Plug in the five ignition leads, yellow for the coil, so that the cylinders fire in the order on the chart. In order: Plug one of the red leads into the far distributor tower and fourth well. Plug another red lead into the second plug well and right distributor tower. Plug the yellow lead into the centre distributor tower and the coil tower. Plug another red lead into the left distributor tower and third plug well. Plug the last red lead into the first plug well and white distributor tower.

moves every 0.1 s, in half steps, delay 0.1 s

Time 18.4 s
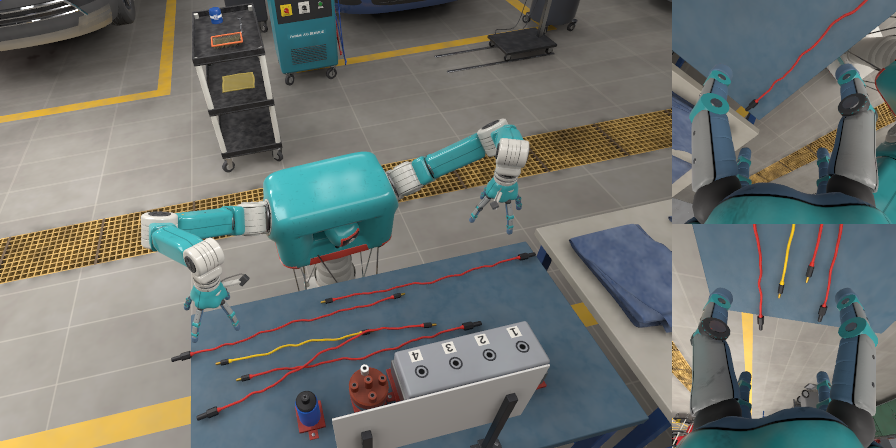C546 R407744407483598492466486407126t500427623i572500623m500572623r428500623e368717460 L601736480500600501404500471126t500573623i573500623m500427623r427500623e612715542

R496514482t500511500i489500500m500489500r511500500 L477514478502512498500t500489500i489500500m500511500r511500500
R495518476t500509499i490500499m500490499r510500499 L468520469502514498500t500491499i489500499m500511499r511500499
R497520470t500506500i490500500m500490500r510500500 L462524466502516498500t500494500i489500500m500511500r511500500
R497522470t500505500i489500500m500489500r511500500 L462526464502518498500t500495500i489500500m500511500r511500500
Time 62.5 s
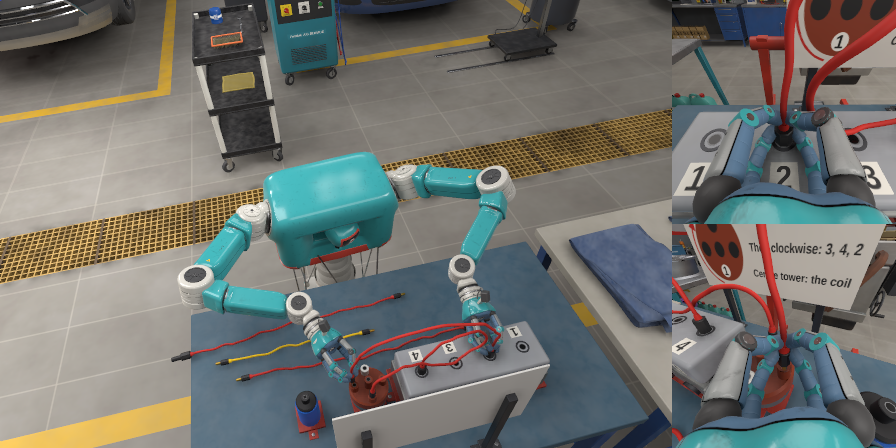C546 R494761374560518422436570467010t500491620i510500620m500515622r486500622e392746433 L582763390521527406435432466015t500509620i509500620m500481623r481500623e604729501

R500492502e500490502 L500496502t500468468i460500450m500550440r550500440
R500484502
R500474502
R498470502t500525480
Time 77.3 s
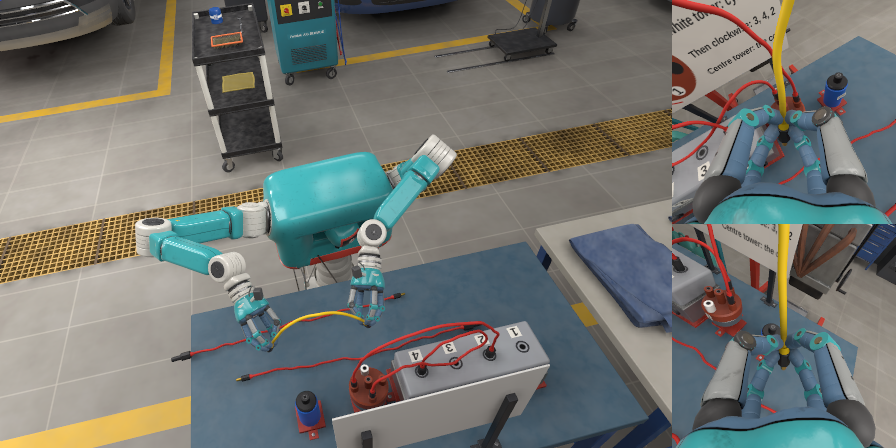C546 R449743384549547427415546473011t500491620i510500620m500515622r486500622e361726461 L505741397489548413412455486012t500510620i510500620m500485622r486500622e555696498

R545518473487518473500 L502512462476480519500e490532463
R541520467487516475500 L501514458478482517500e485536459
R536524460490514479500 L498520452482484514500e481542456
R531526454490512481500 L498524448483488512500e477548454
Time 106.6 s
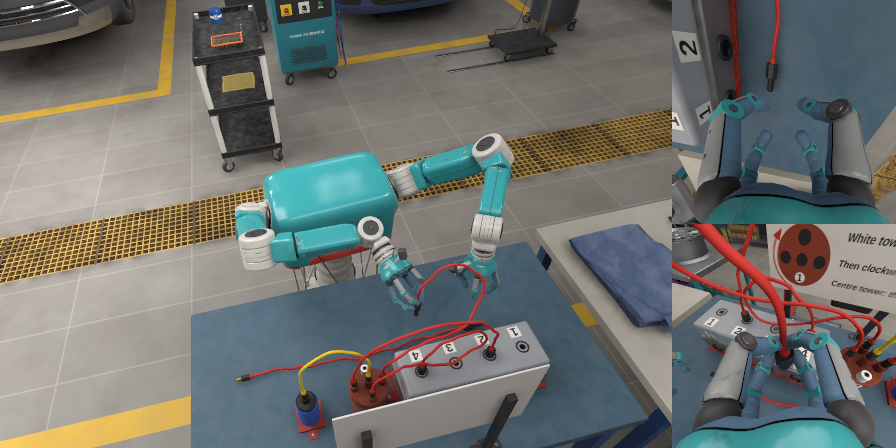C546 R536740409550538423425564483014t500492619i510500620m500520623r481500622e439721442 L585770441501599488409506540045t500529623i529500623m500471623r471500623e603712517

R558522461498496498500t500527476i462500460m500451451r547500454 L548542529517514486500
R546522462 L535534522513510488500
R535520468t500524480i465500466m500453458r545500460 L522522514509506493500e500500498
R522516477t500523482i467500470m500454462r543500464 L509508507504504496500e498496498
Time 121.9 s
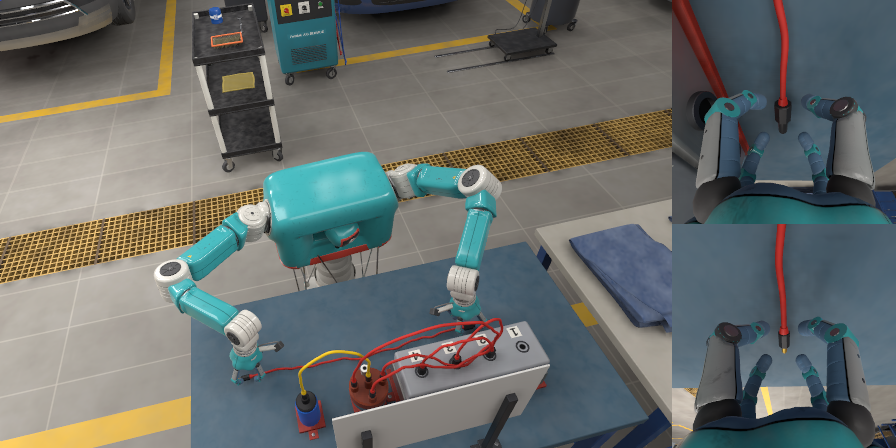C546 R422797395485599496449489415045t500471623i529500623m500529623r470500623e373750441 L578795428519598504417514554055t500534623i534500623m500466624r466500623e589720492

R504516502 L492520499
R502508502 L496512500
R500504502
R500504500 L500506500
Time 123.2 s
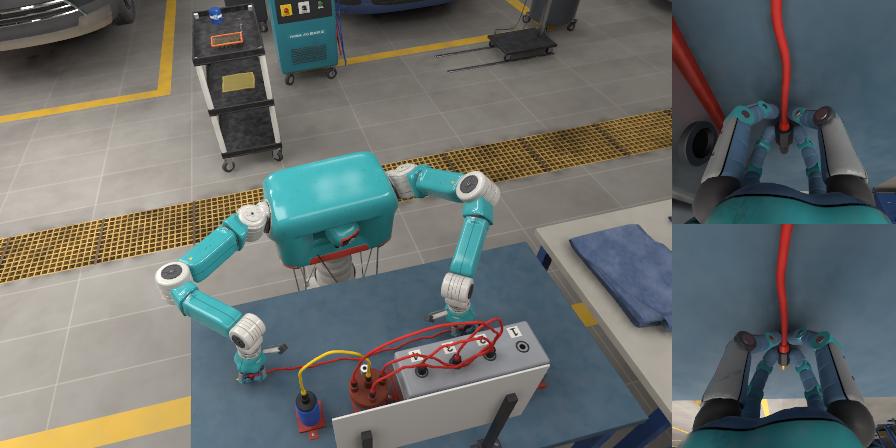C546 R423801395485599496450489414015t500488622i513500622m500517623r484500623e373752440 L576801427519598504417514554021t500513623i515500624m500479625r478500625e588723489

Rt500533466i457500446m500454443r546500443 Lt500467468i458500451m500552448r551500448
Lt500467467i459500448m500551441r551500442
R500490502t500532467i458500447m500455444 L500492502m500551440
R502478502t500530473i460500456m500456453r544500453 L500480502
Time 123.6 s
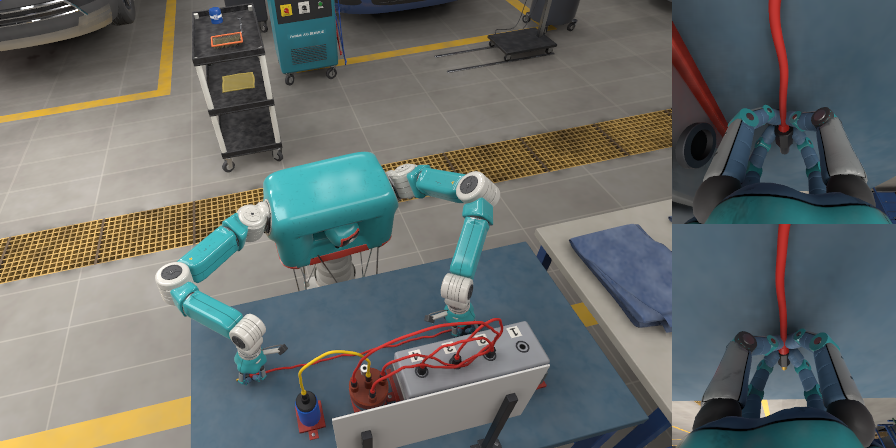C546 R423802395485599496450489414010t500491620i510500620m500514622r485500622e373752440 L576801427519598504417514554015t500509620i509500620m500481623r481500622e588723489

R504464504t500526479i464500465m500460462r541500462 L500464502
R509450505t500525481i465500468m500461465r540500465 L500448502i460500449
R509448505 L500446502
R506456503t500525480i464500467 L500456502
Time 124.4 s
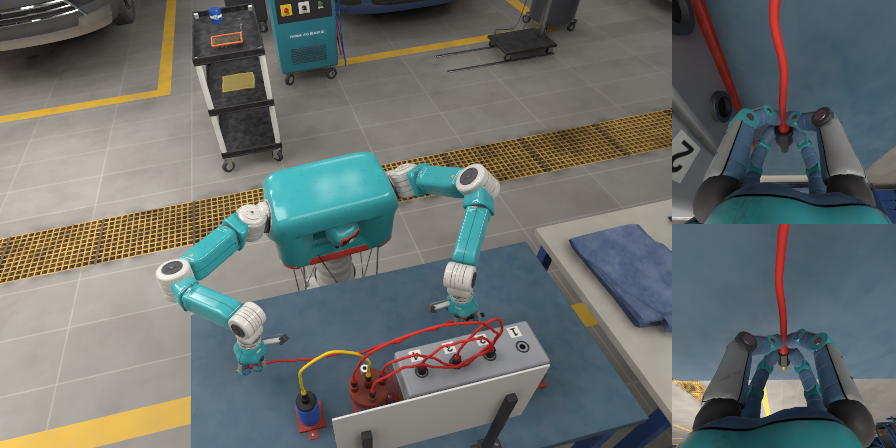C546 R425789395485599496450489414011t500491621i510500621m500515622r485500622e375747440 L576789427519598504417514555015t500509619i509500620m500481623r481500622e588718492

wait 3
R498498502
hold
hold
R502488502500502496500 L502488502496498502500
R506476503497506492500e495486507 L506476501493496505500
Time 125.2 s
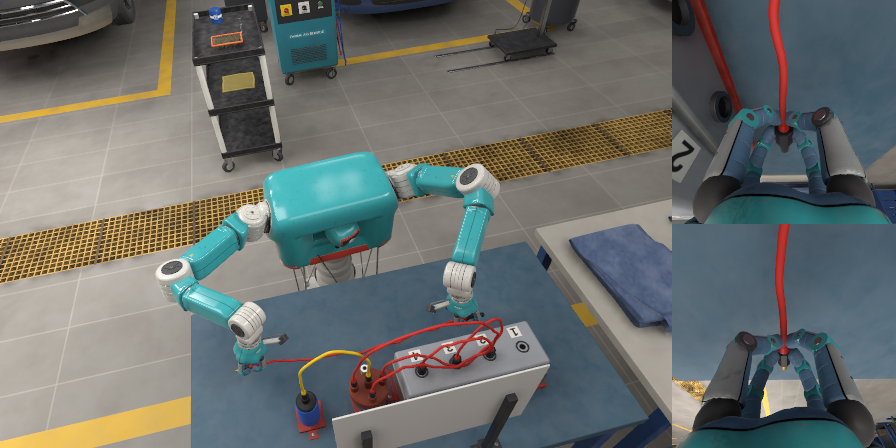C546 R425789396485599496450489414011t500491621i510500621m500515622r485500622e375747440 L576789427519598504417514555015t500509620i509500620m500481623r481500622e588718492

R513456507492510487500 L510456501489490507500e511482525
R517440506490514483500 L514442502485486510500e516478532
R521426508490516479500 L516426502479482512500e523476544
R525418509487518475500 L520418502476478515500e526476547
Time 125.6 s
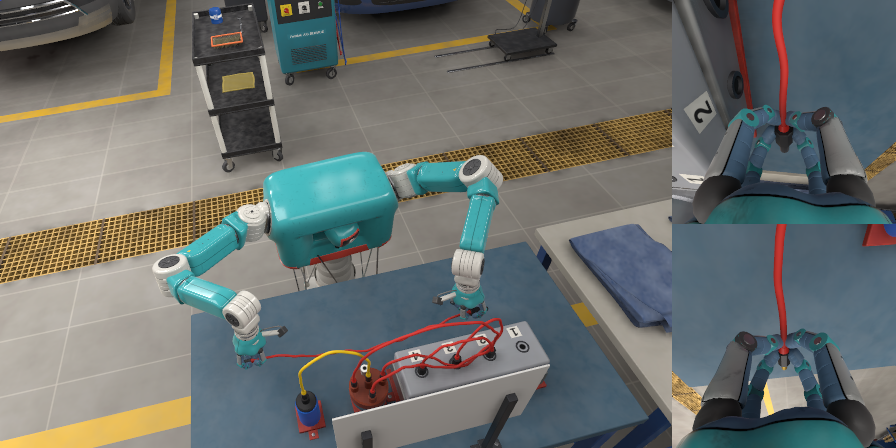C546 R428781396493599492443490418011t500491621i510500621m500515622r485500622e374743441 L578781427514599497413513548015t500509620i509500620m500481623r481500622e590715497

R525414511485520474500 L520414502476478517500e524478548
R525414511485520474500 L520414502476478517500e521482546
R527416509487520473500 L522418499476478515500e519486544
R529422509487520471500 L520422500476478515500e517488540
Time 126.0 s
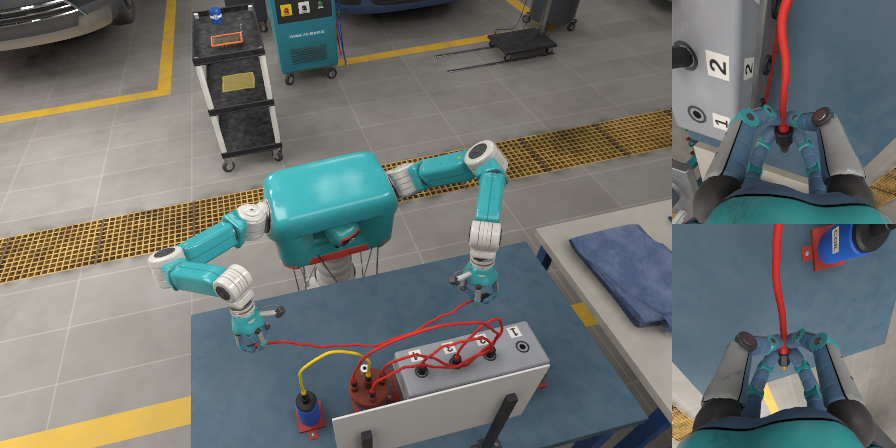C546 R434764397510598481430493429011t500491621i510500621m500515622r485500622e372738444 L582763426504598481405510531015t500509620i509500620m500481623r481500622e596710507

R533432510487522471500 L518430500476478515500
R538444512487522473500 L520442500476478515500
R542458513487520473500 L520460498476478515500
R546468513485520474500 L518472498474478515500
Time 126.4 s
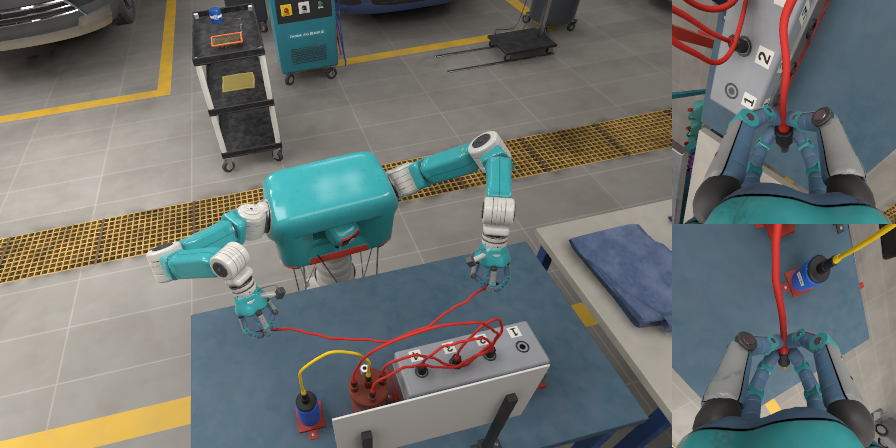C546 R442750399525592469419502441011t500491621i510500621m500515622r485500622e372734446 L586749425498593464401503513015t500509620i509500620m500481623r481500622e599708516

R548476515485520474500 L518476498474478515500
R550478514485520474500 L520478498476478515500
R552480512487520473500 L518480496476478517500
R550480512487520473500 L516480496476478517500
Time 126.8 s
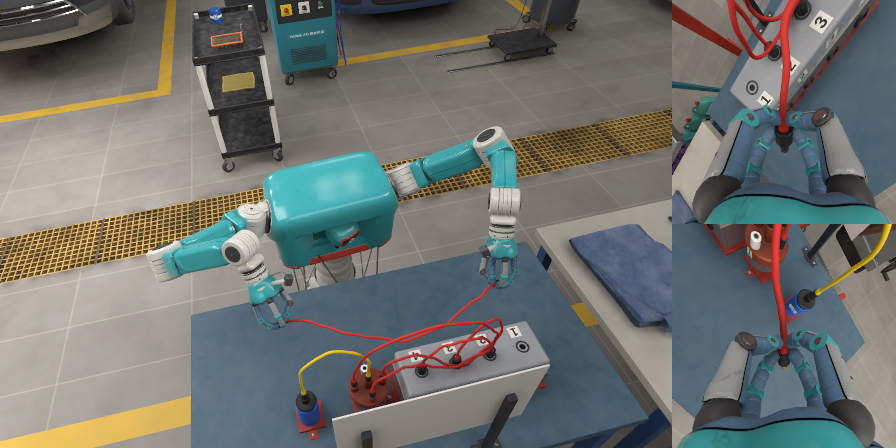C546 R454744401537580452412514455011t500491621i510500621m500515622r485500622e372734446 L591743424495583444401491495015t500509620i509500620m500481623r481500622e604710523

R550480514487520473500 L518480498476480515500
R550482514487520473500 L518480496476480515500
R552486512487520473500 L517482494476478515500
R553490508487522473500 L519486492474476515500e507502525
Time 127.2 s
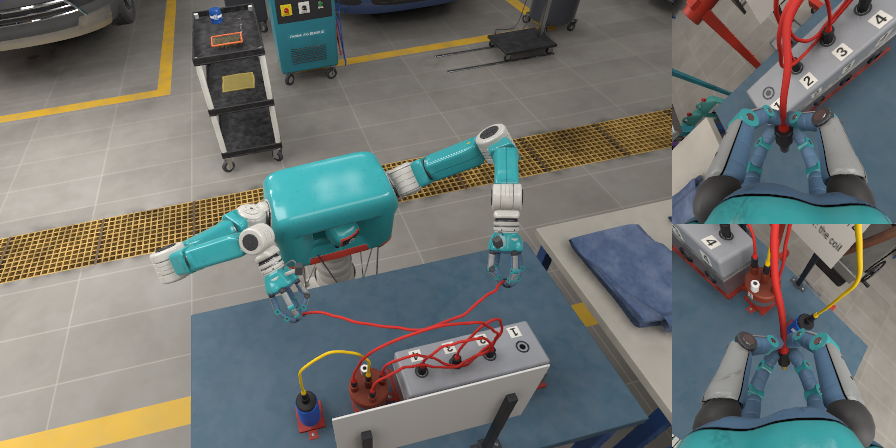C546 R464740403542568441410525465011t500491621i510500621m500515622r485500622e376733444 L594740422496572431404479484015t500509620i509500620m500481623r481500622e608712530

R557496504485522474500 L519492488474478515500e506504519
R558504497485520474500 L518496484476478515500e509512509
R559514489487520473500 L522504479476478515500e512518501
R561520485487520473500i464500466 L521506475476478517500
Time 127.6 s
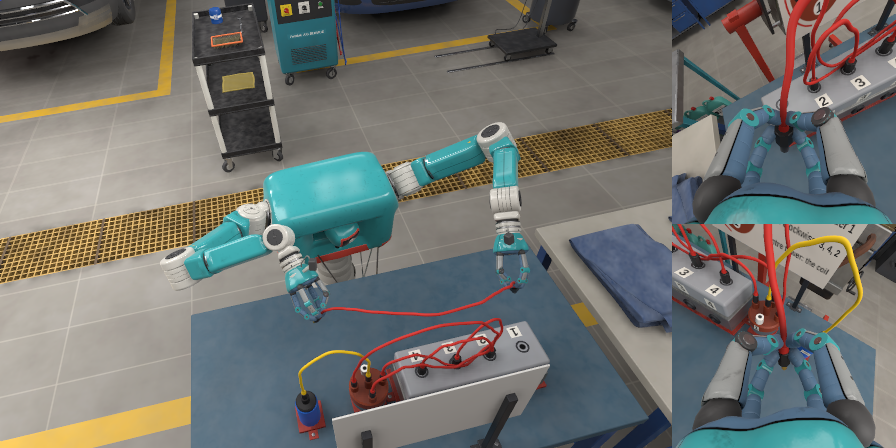C546 R478740402544550426412541477011t500491621i510500621m500515622r485500622e384734439 L599738418502556417412463472015t500509620i509500620m500481623r481500622e610714534

R563522485487520473500 L521506475476478517500
R560522483487520473500 L519506474476478515500
R556524475487520475500e566528476 L514512468478480515500
R549526470487518477500e560530481 L512516460479482512500
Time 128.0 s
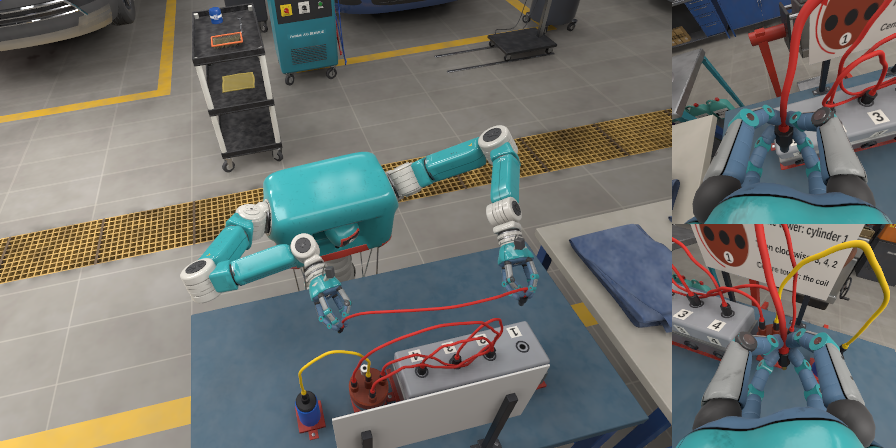C546 R489744399541536416418554484011t500491621i510500621m500515622r485500622e398739433 L603740413509543410420449467015t500509620i509500620m500481623r481500622e611715532

R542526461490516481500e551532484 L507520453481484512500
R533528456492512483500e543534489 L502524449483486510500e501516474
R527526457492510487500 L500522452487488508500e496522448
R520520463493508489500 L497518456491490507500
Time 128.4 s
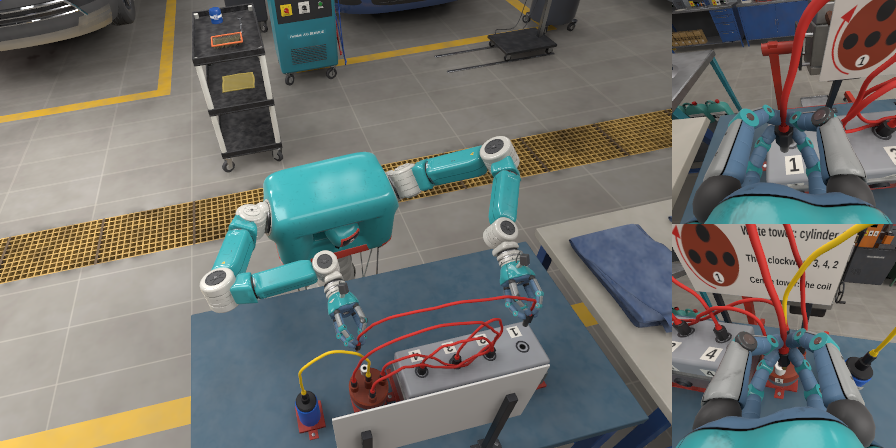C546 R499752389534523409426566489011t500491621i510500621m500515622r485500622e409746429 L605745401518530406430437466015t500509620i509500620m500481623r481500622e610719523

R515514472495506493500 L498514468493492505500
R508508483498504496500 L500506480494496503500
R503500494 L499500494
R500498500
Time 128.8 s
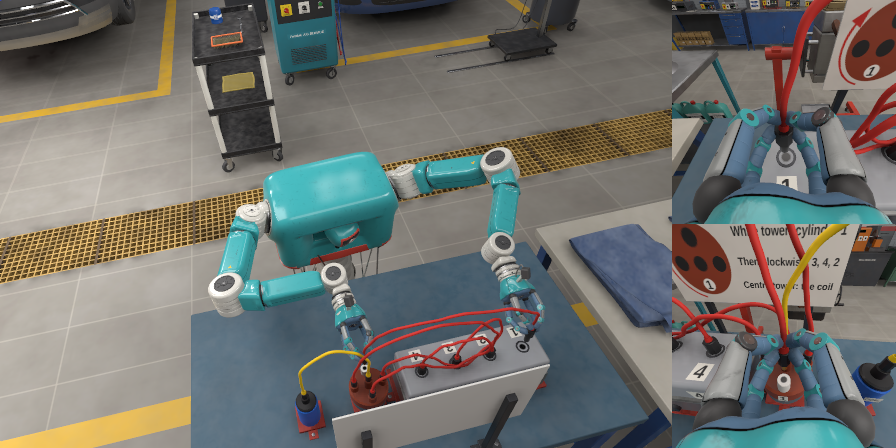C546 R502755383531519407428569490011t500491621i510500621m500515622r485500622e413750428 L605748395521527406433433466015t500509620i509500620m500481623r481500622e610723515

hold
hold
hold
Li460500450
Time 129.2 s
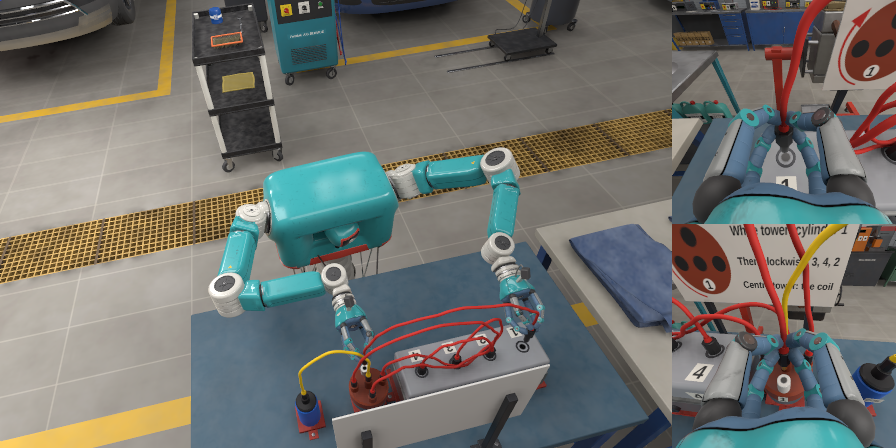C546 R502755383531519407428569490011t500491621i510500621m500515622r485500622e414750428 L605749395521527406433433466015t500509620i509500620m500481623r481500622e610723515

hold
R498498502 L500498500
R499508506 L498510502
R497520508 L498522502
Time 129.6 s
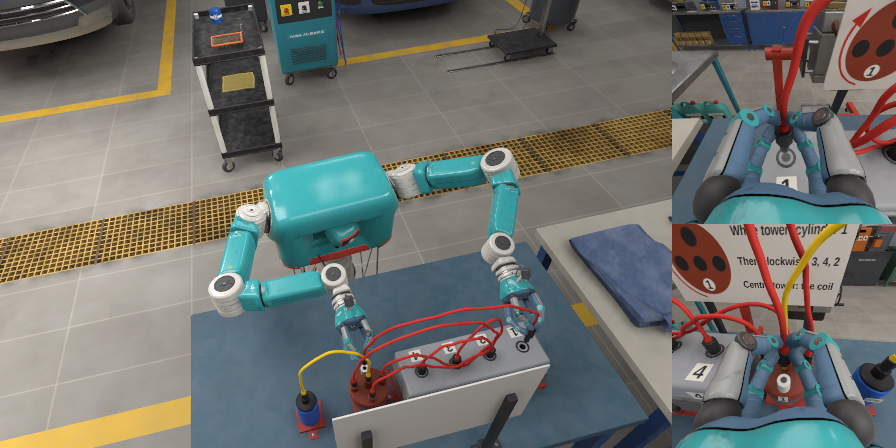C546 R502755383531519407428569490011t500491621i510500621m500515622r485500622e413750428 L605749395521527406433433466015t500509620i509500619m500481623r481500622e610723515

R499524508 L498526502
R499520506 L498522502
R500514502 L500518502
R500510500 L500512500
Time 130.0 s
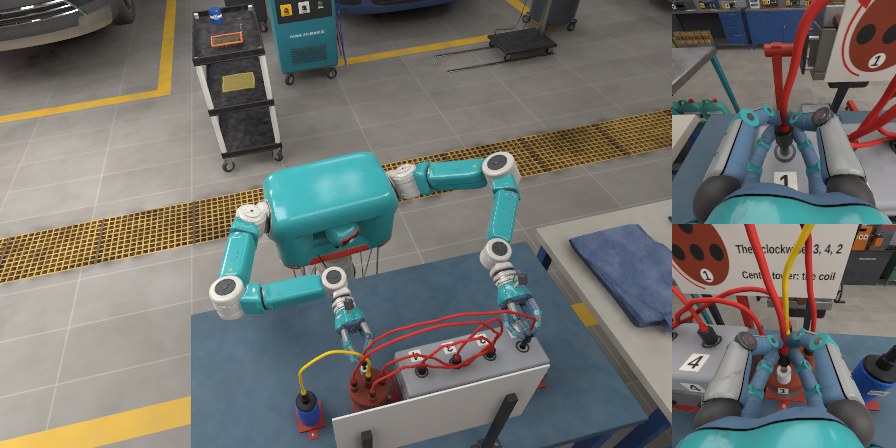C546 R502760384531519407428569490011t500491621i510500621m500515622r485500622e413753428 L604754395521527406433434466014t500509620i509500619m500481623r481500622e611726514

R500510498 L500508498
R500510500e500496500 L500508500
R500510502e498492500 L500510502
R500514502t500528475i461500459m500458457r543500457e500492500 L500512502e500502498
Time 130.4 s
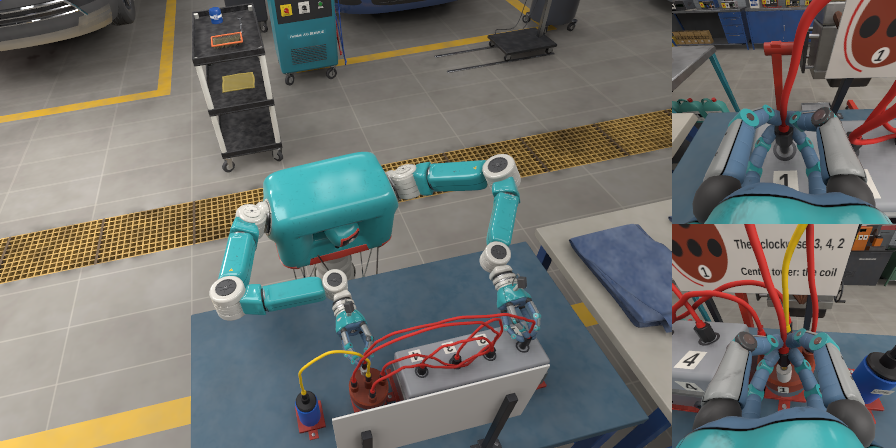C546 R502762384531518407429569489011t500491621i510500621m500515622r485500622e413754428 L605757395521527406433433466014t500509619i509500619m500481623r481500622e612728514

Rt500531471i459500452m500456450r545500450
Rt500533466i458500445m500455443r546500443
Rt500533467i458500446m500455444
hold
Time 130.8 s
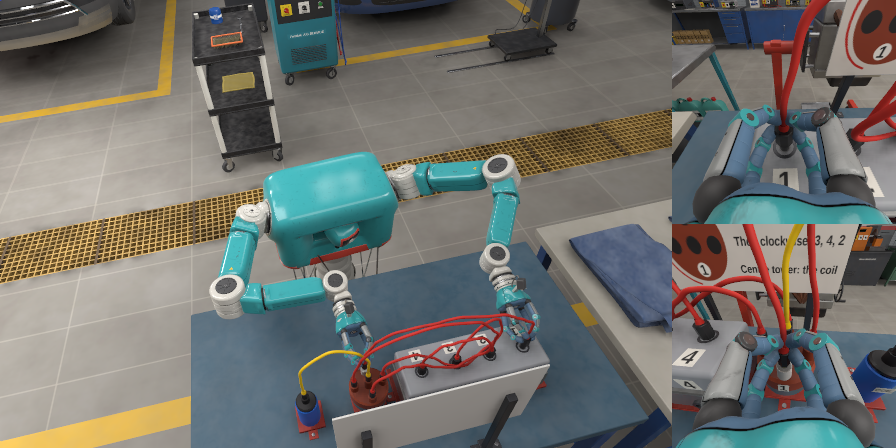C546 R502763384531518407429569489010t500491620i510500621m500514622r485500622e413752428 L605759395521527406433433466014t500509619i509500619m500481623r481500622e612728513

R500506500 L500502500
R500514500 L500514500
R500524500504500502500 L500528500502500500500
R500532498506500503500e502506500 L502538498504500502500
R500540498e502504500 L502540498
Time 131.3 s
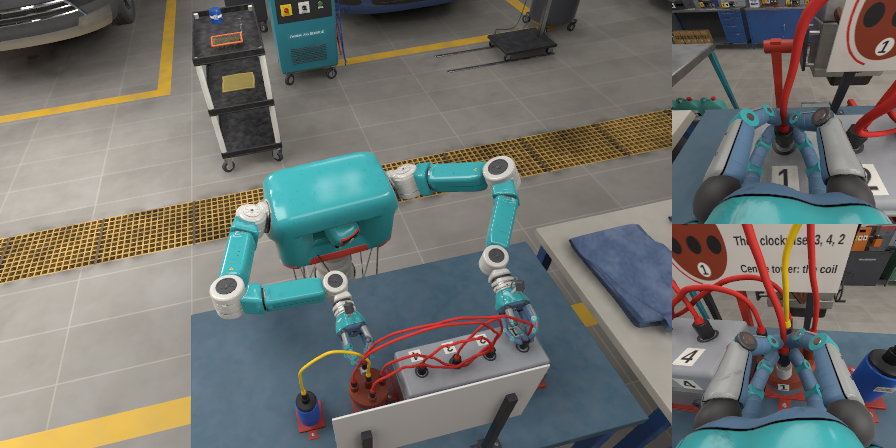C546 R502764384531518407429570489010t500491620i510500621m500514622r485500622e413753428 L604761395521526406433433467014t500509619i509500619m500481623r481500622e612730513

R502540498506500503500m500455444 L502538498
L502526498
hold
hold
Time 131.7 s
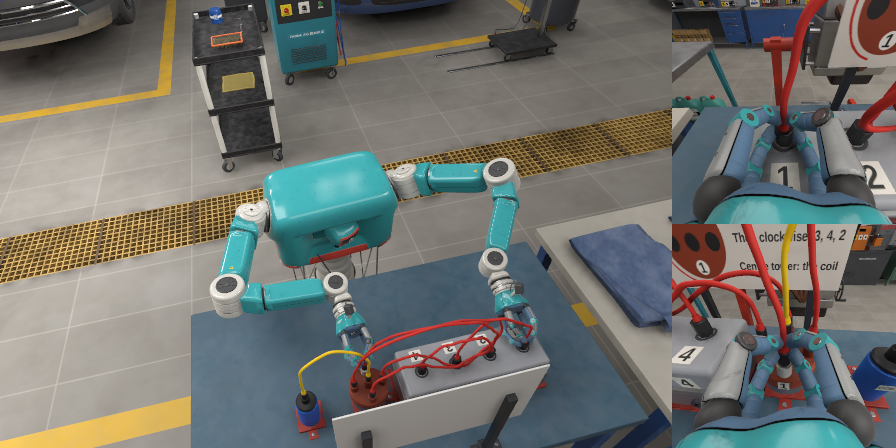C546 R502765384531518407429570489010t500491620i510500621m500514622r486500622e413752428 L604763395521526406433433467014t500509620i509500619m500481623r481500622e612731512

hold
R500534498509500505500 L502530498506500501500
R500538498 L502536498508500501500
L502538498
hold
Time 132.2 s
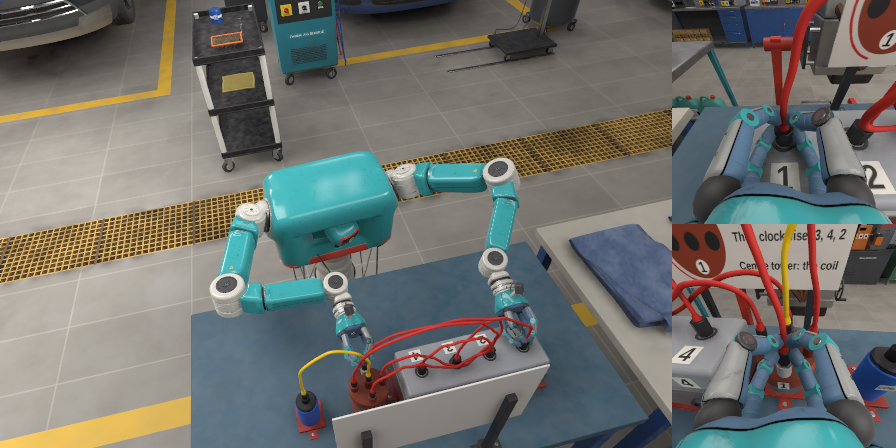C546 R502765384531518407429570490010t500491620i510500621m500514622r486500622e413752428 L604764395521527406433434466014t500509620i509500619m500481623r481500622e612731512

hold
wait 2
R500528500506500503500 L502526500504500502500
R500518500504500504500 L500516500
R500506502502500504500 L500506500502500500500
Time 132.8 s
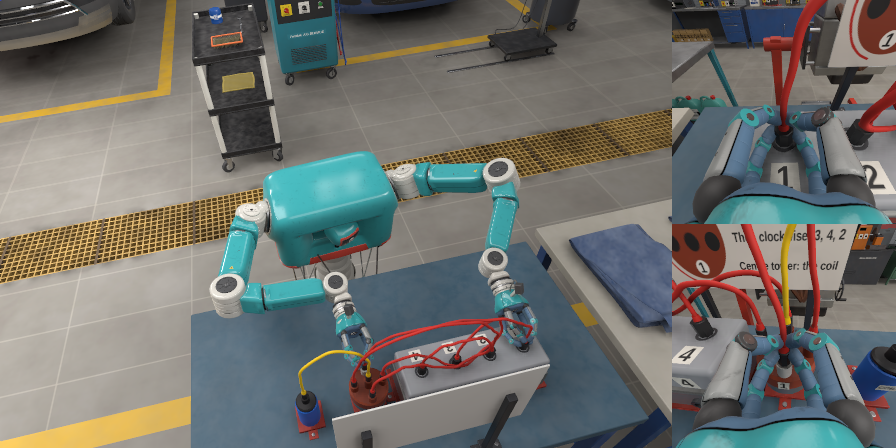C546 R502765384531518407429570490010t500491620i510500621m500514622r486500622e413753428 L604764395521527406433434466014t500509620i509500619m500481623r481500622e612732512

R498498502500500502500 L500496502500500500500
R498496502 L500496502
hold
R498496502 L500496502
Rt500531470i459500450m500455448r545500448
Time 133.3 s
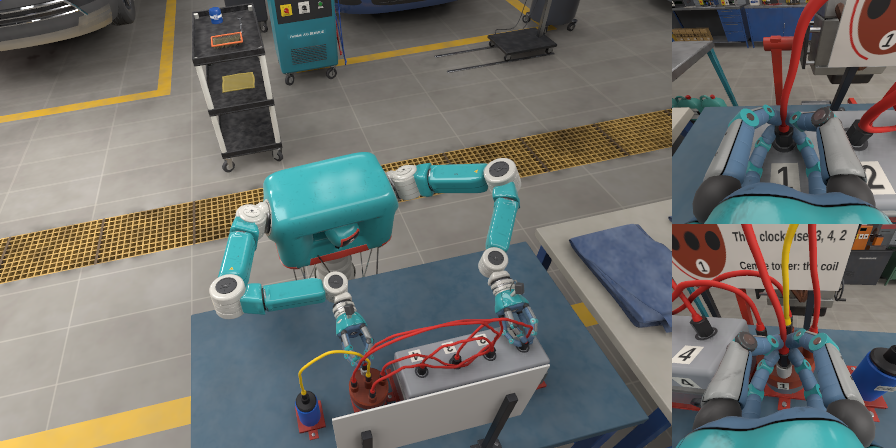C546 R502765384531518407429569490010t500491620i510500621m500514622r485500622e413752428 L604763395521527406434433466014t500509619i509500619m500481623r481500622e613731513

Rt500529474i460500456m500457454r544500454 Lt500469469i460500451m500549444r549500445
Rt500521483i468500471m500464469r536500469 Lt500477481i468500469m500544461r544500462
Rt500502496i491500493m500487491r514500491 Lt500500497i493500494m500520488r519500489
Rt500486502i512500501m500507500r493500500 Lt500518503i517500503m500493499r493500500
Rt500484503i515500502m500510501r490500501 Lt500521503i521500504m500489500r489500500
Rt500483504i516500503m500511502r489500501 Lt500522504i523500504m500488500r489500500
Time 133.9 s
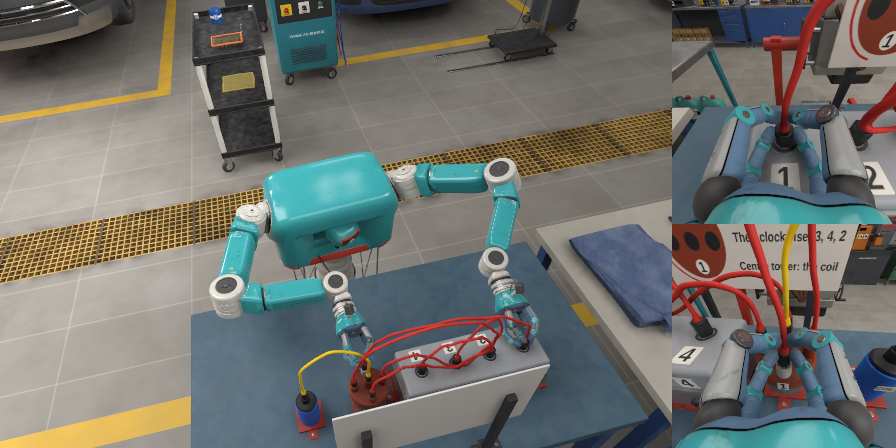C546 R502765384531518407429569490020t500485621i514500621m500518622r482500622e413752428 L604763395521527406434433466026t500517621i515500620m500478622r478500623e613731513

Rt500492502i509500502r491500501 Lt500509501i512500502r491500500
Rt500499500i503500501m500503500r497500500 Lt500501500i503500500m500497500r497500500
Rm500499500r501500500 L498498502i499500500m500501500r501500500
R497498510i499500500 L497496508t500498500
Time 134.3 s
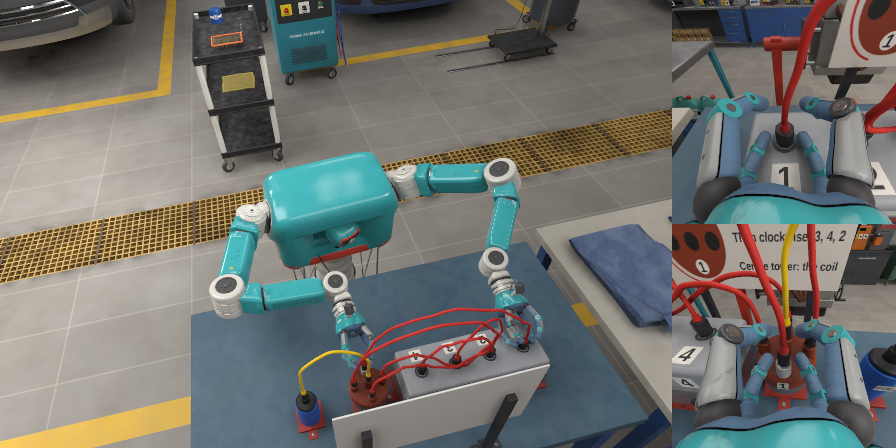C546 R502765384531518407428569490040t500473623i526500623m500526623r473500623e413752428 L605763395521527406434433466049t500531623i531500623m500469623r469500623e613731513

R494496519t500496500i505500500m500504500r496500500 L496494519t500506500i505500500m500495500r495500500
R490490533502500500500t500489500i511500500m500512500r489500500 L492490535t500507500i507500500m500493500r493500500e507490525
R483486546504500502500m500511500 L488486550502500500500e508484537
R479480563508500501500 L485480562508500501500e508476549
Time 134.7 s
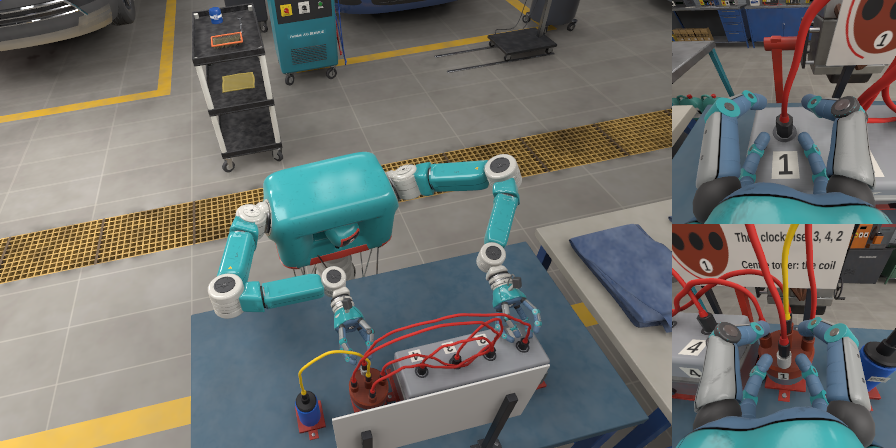C546 R501764388531519407428569490045t500470623i529500623m500529623r471500623e412751428 L604762399521527406434433466054t500534623i533500623m500467623r467500623e614730516

R476474571512500503500 L486474572512500503500
R470466574517500504500 L489466578517500504500
R464462571521500506500 L495462579523500505500
R455458564525500505500 L504458574527500505500
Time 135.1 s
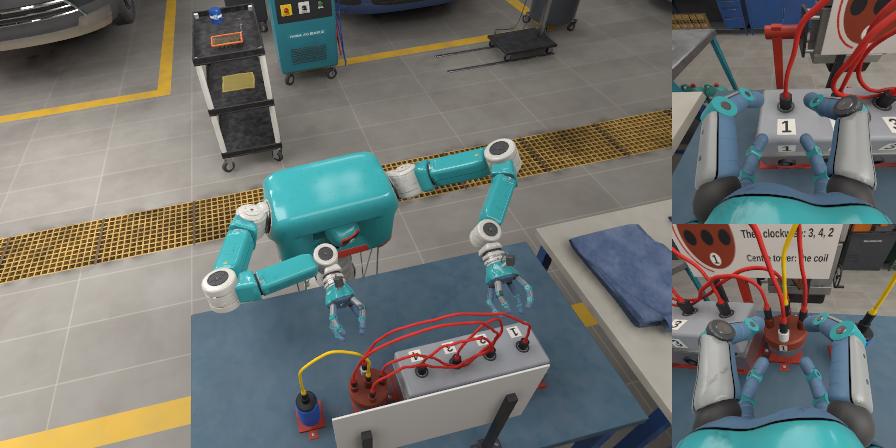C546 R494758404531530410427568497059t500464623i536500623m500536623r464500623e410746429 L601757415521537409435436459060t500537623i537500623m500463623r463500623e615725529

R450456556527500507500e467456514 L514458569527500507500
R451458544527500507500 L519460560527500507500
R456462535523500505500 L520464552525500505500
R467474524517500504500 L514472537519500504500
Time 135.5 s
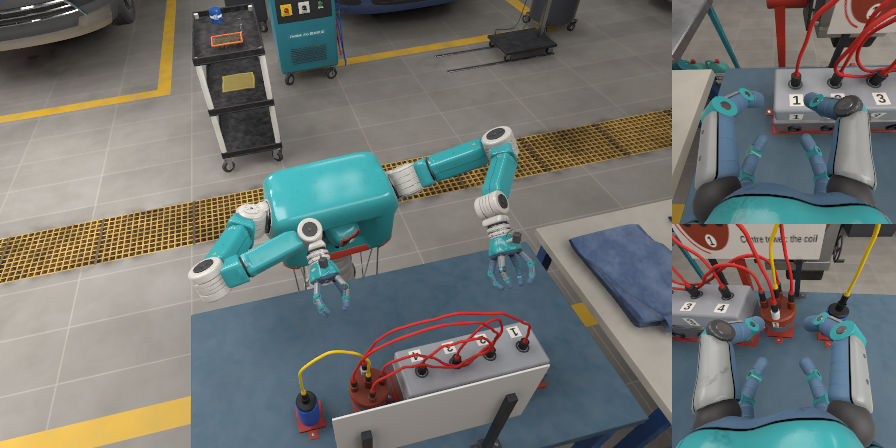C546 R485751414529546416424564509060t500464623i536500623m500536623r464500623e403737432 L604749428519553417438441448060t500537623i537500623m500463623r463500623e616722541

R480482514510500503500 L509482523510500503500
R491490507506500501500 L505490511
L502496504502500500500
R498498502
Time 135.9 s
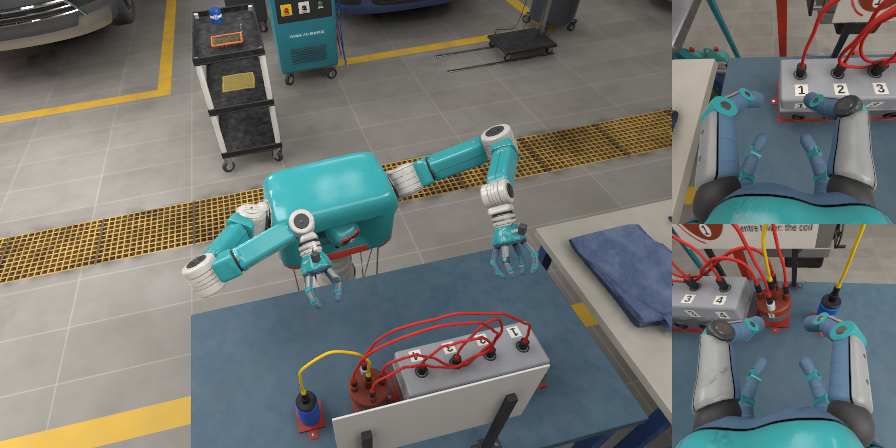C546 R480747418528554420423562514060t500464623i536500623m500536623r464500623e400735433 L606746434518560422439445443060t500537623i537500623m500463623r463500623e616722544

hold
hold
hold
hold
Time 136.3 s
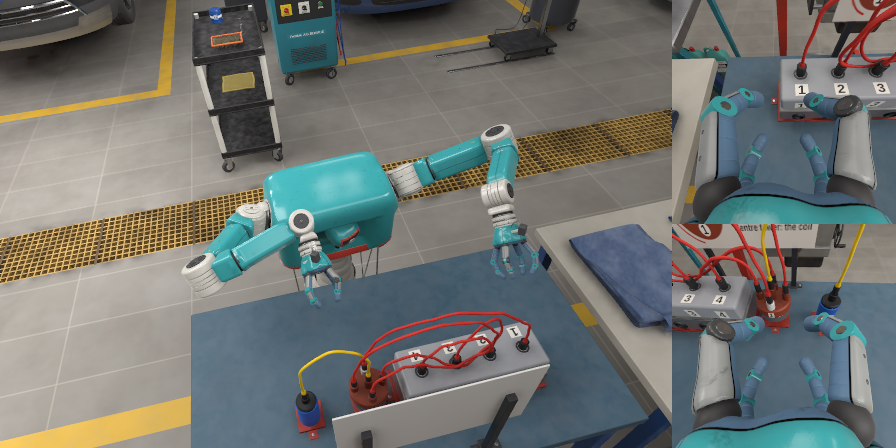C546 R480747418528554421423562515060t500464623i536500623m500536623r464500623e400735433 L606746434518561423439445443060t500537623i537500623m500463623r463500623e616722544

hold
hold
hold
hold
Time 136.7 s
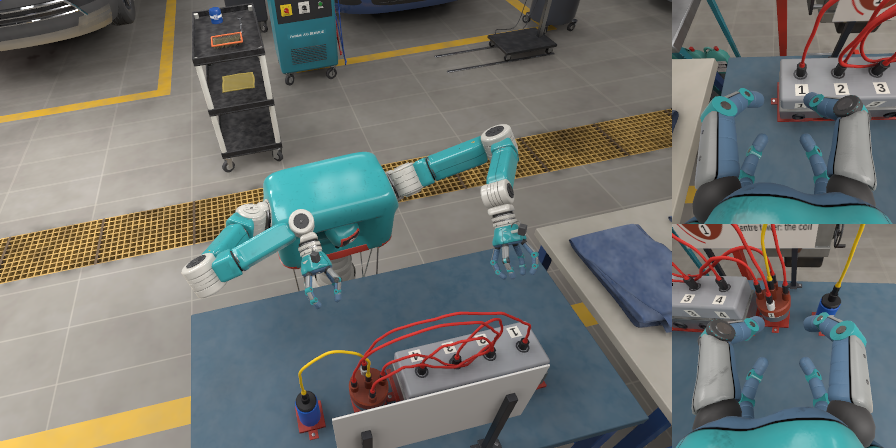C546 R480747418528554421423562515060t500464623i536500623m500536623r464500623e400735433 L606746434518561423439445443060t500537623i537500623m500463623r463500623e616722544

done
